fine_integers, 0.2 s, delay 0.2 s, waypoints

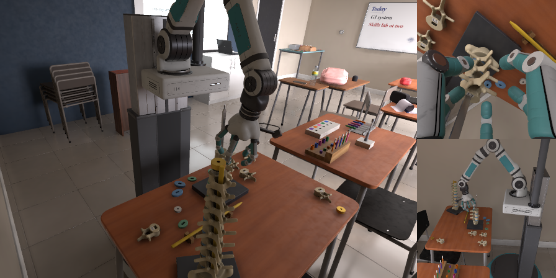R 474 -6 181, -23 -3 -97, -18 -98 7, 67, tips 0 -41 147, 39 -13 147, 24 33 147, -25 34 146, -40 -13 147. Base. Camera 978 -493 574, -72 54 -44, 58 81 5
47369,-625,18147,30568,-2932,-3584,6671,0,-4057,14656,3915,-1285,14674,2441,3343,14664,-2475,3407,14630,-3951,-1284,14665,0,0,0

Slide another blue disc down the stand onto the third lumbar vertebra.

49714,-2840,20046,30534,-2837,-3597,5807,0,-3557,14656,3415,-1085,14674,2141,2943,14664,-2175,3007,14630,-3451,-1084,14665,-58,32,0
